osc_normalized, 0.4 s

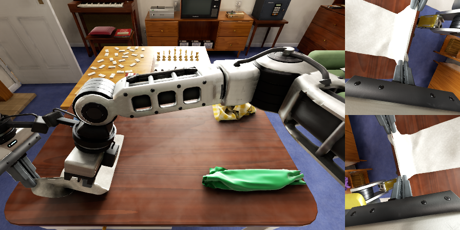R 263 187 923, -23 34 -91, 97 0 -24, 2. L 261 316 923, -25 -8 -97, -97 0 25, 2. Base. Head 0 46. Camera 121 0 1277, 70 0 -72, 0 -100 0

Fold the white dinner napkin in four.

[0.168, 0.007, 0.066, 0.000, -0.050, -0.001, 0.92, 0.169, 0.007, 0.056, -0.001, -0.049, 0.001, 0.93, 0.000, 0.000, 0.000, 0.000, 0.000]
